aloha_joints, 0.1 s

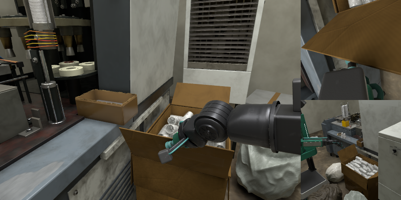R joints -71 77 25 25 -16 -34 88, 288 604 637, 37 60 -71, 2 -77 -64, 40. Torso joints 395. Camera -124 483 945, 86 37 -36, 38 -92 -2
[-1.242, 1.339, 0.025, 0.025, -0.288, -0.586, 1.536, 1.00, 0.395]

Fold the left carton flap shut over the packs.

[-1.151, 1.374, 0.032, 0.032, -0.171, -0.599, 1.370, 1.00, 0.395]
